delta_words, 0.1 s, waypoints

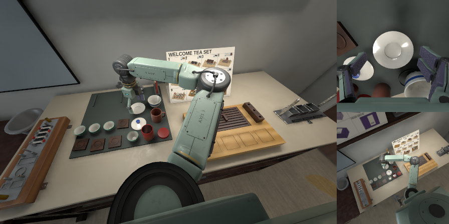R -187 481 455, 0 100 0, 31 0 95, 104. Base. Head -11 50. Camera 530, 0 77 64, 100 0 0

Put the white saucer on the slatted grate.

R down 23 away 1 cw 1 B500500500 E500499
